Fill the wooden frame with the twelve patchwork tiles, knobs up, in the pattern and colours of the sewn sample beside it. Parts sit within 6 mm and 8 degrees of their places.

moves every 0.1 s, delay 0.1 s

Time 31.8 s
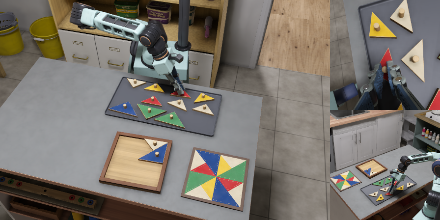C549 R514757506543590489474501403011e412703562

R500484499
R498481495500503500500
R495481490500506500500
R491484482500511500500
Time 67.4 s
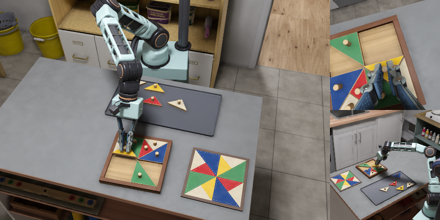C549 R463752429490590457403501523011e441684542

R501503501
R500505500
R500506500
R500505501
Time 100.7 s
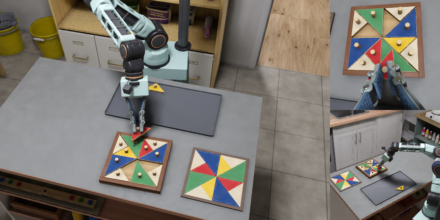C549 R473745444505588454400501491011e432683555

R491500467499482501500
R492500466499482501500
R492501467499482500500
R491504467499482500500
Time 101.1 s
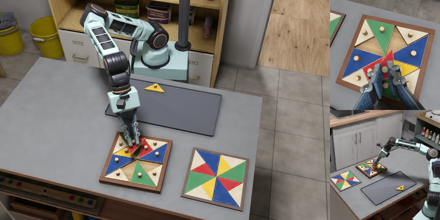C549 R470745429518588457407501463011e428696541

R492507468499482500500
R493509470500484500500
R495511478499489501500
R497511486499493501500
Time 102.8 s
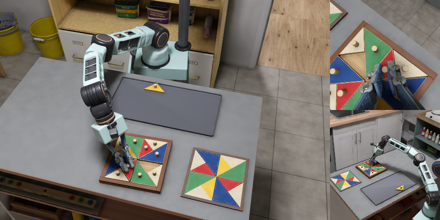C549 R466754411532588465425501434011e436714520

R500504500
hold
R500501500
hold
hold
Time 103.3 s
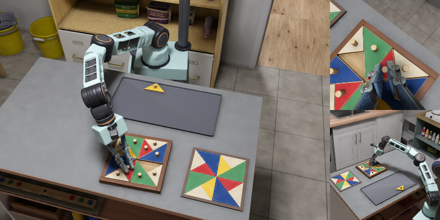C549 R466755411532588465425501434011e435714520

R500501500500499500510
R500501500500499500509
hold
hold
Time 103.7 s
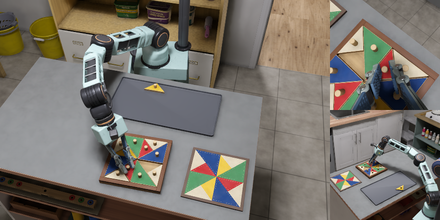C549 R465755411532588465425501434020e435715520

R500499500
R500496500
R500492500500500500510
R500488501
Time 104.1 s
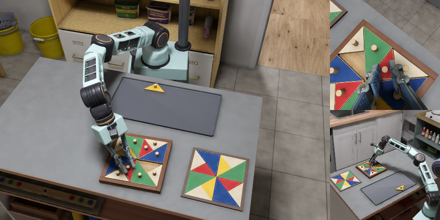C549 R465754411532588465425501434020e436714520

R502485505500499500500
R503484512500496500500
R505485525500491500500
R508489538501487500500
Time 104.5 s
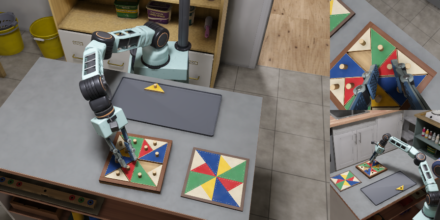C549 R466748415533588466428500430030e436712521

R509492547501484500500
R510496552501481500500
R511499555501480500500
R512500556501480499500
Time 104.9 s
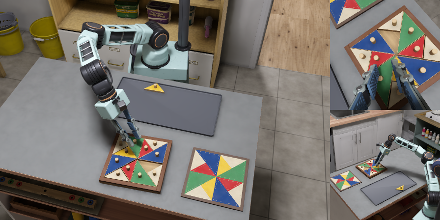C549 R470745436540588476448500415030e425709533

R512501555501480499500e478507525
R511501555501480500500e481508523
R511500555501480500500
R512500556502480500500
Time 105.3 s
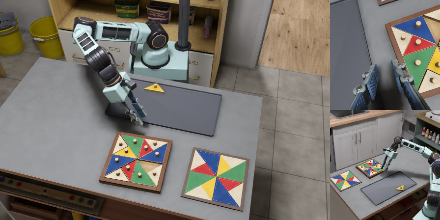C549 R476745463545588489478499402030e414711548

R512500555502480500500
R512500556501480500500
R512501555501481499500
R512502555501480500500
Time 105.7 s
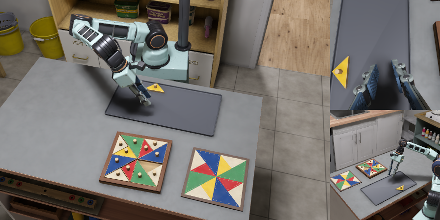C549 R480745485546589501504499400030e409712555

R512505553501480500500
R511508552502481500500
R509510543502485500500
R507511530501489499500
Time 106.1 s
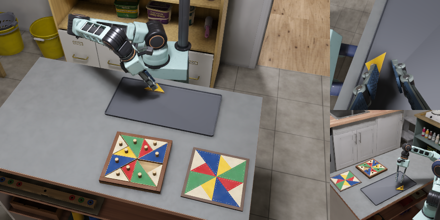C549 R485748507543589514531500405030e405716562

R504510518501493499500
R502507507
R501504502501499500500
R500502500
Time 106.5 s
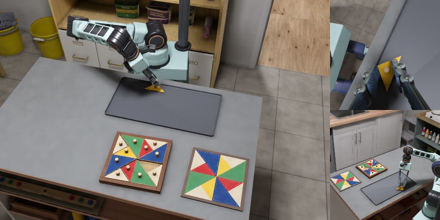C549 R487751514542589518539500408030e403720564

hold
hold
hold
R500505500
R500511499
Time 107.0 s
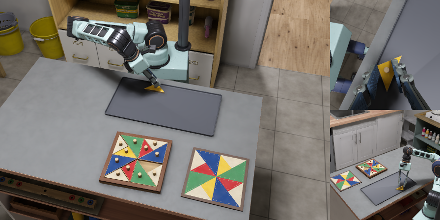C549 R487752514542589518539500408030e403720563

R500513499
R500511500500500500470
R499507501
R499503500
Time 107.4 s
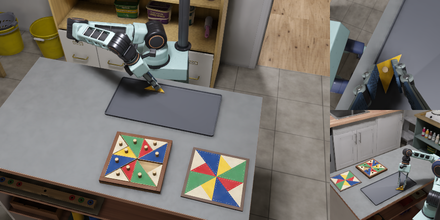C549 R487756514542589519539501408028e402722563

hold
hold
R500497500
R500493500
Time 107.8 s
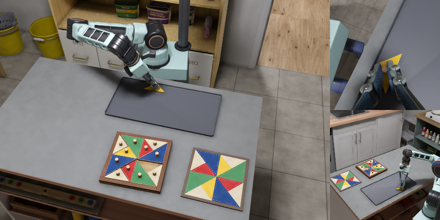C549 R487757514542589518539501408011e402723564

R501487500
R501483499500501500500
R500481497500503500500
R499481493500506500500
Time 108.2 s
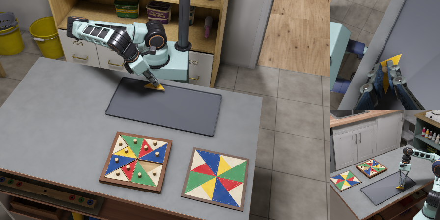C549 R487751513542589518538500407011e404719564

R499484488500511500500
R499488484500515500500
R499493481500517500500
R499498480500518500500
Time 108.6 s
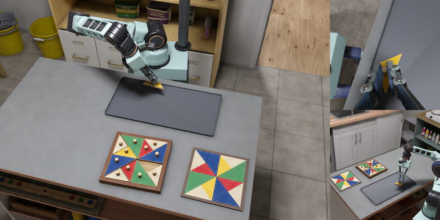C549 R486745509544589512524501403011e405714565

R499500479499519500500
R499500479499519500500
R499500480499519500500
R499500480499519500500
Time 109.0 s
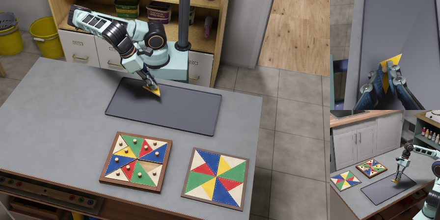C549 R486744498546589497492501400011e407708570

R499500480500519500500
R499500480500519500500
R499500479499519500500
R499499479499519500500
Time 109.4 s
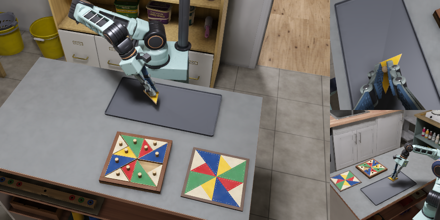C549 R486745491543589486467501406011e409703572

R499499480499519500500
R499500480499519500500
R500500479499519500500
R500499479500518500500
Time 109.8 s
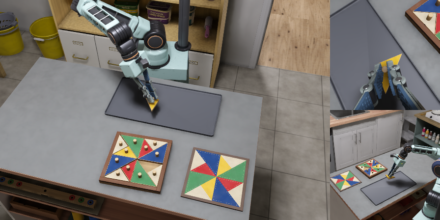C549 R485745482537589473441500419011e414696574

R500499480500519500500
R500500480499519500500
R499500480499518500500
R499500479500519500500
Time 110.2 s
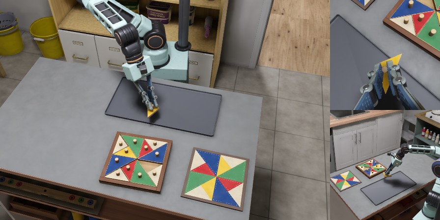C549 R485744472528589464421501439011e421687573

R500499479499519500500
R500499479499519501500
R500499480499518501500
R500499479499518500500
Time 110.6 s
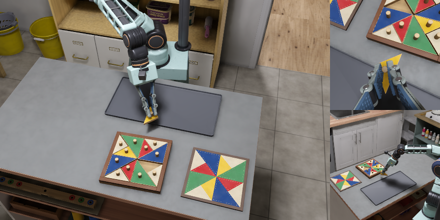C549 R485745463517589458407500464011e433677570

R500499480500518500500
R500500479500519500500
R500499479499519500500
R500499479499518500500
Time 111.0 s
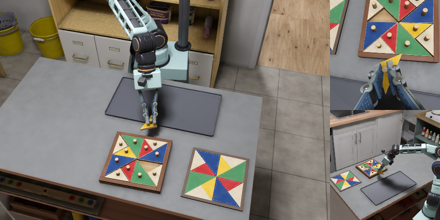C549 R485745452502589455400500496011e449670562

R500499479499519500500
R500500479499519500500
R500499480499518501500
R500500479500518500500
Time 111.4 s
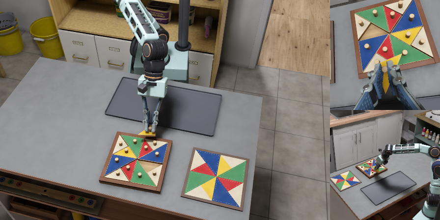C549 R485745443489589456403500524011e458670552

R500500479500519500500
R499500479500519500500
R500500479499519500500
R500500479499518500500
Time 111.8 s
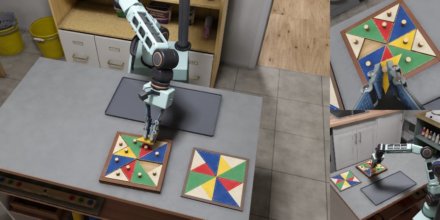C549 R485744434477589461414500551011e464676538

R500500479499518501500
R500500478500519501500
R500502478500519500500
R499504478499518500500
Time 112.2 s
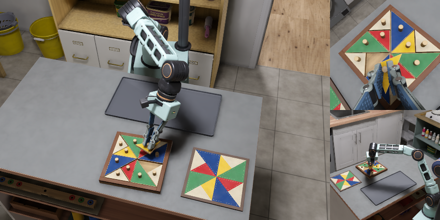C549 R485744425468589468429500571011e471682528

R499507479499517500500
R500511481499516500500
R500513486499513501500
R499512491500508501500
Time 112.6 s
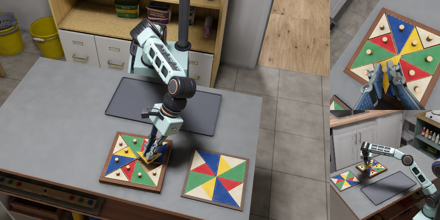C549 R485748416461589478451500587011e482696514

R500510496500504500500
R500507498
R500503499
hold
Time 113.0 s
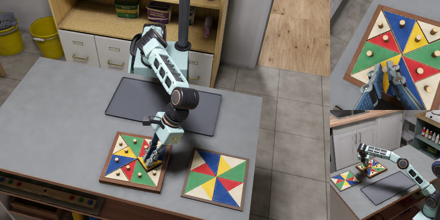C549 R485752414459589481458500591011e486702510

hold
hold
R500501500
R500502500
R500503500
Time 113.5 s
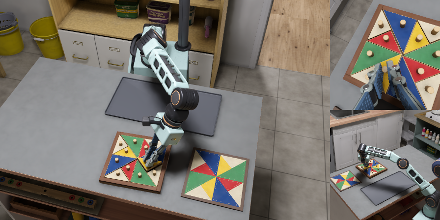C549 R485753414459589481458500591011e486702510

R500504500
R500505500
R500505500
R500504500
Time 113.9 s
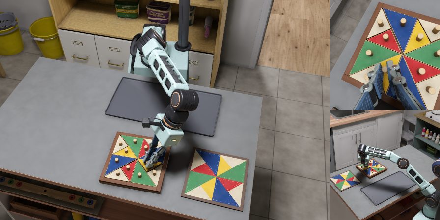C549 R485755414459589481458500591011e485702510

R500504500
hold
R500501500
hold
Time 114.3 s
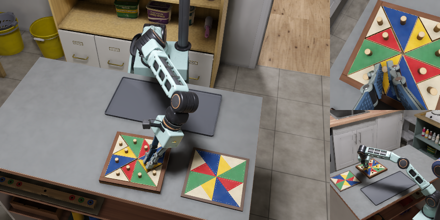C549 R485756414459589481458500591011e484702510

hold
R500500500500500500510
R500500500500500500509
hold
hold
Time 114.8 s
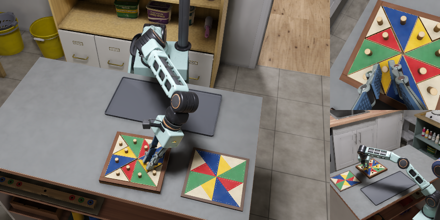C549 R485756414459589481458500591021e484702510

R500496500
R500489500
R500478500500500500510
R500467500
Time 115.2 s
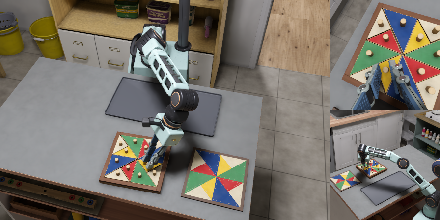C549 R485752414459589481458500591020e485702510

R500460504
R500458510
R500460517
R500468523
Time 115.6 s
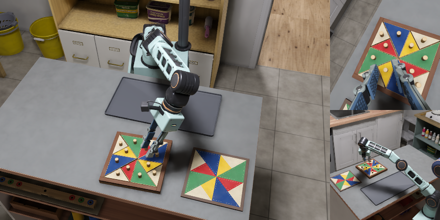C549 R485735416459589481458500591030e492702510

R500479523
R500490518
R501498512
R500500506
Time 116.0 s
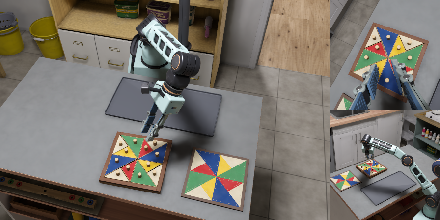C549 R485727425458589480458500591030e486691518

hold
hold
hold
hold
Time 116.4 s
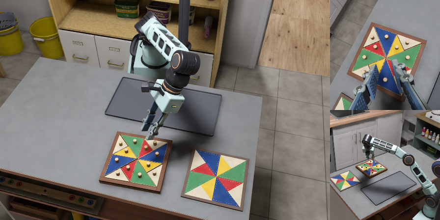C549 R485727426459589481458500591030e485689519

hold
hold
hold
hold
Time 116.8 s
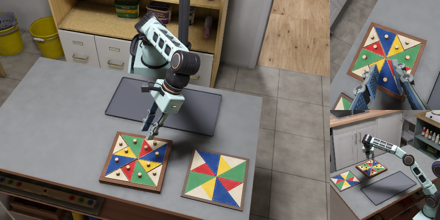C549 R485727426459589481458500591030e485689519

hold
hold
hold
hold
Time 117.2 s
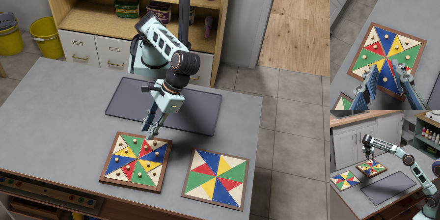C549 R485727426459589481458500591030e485689519

done
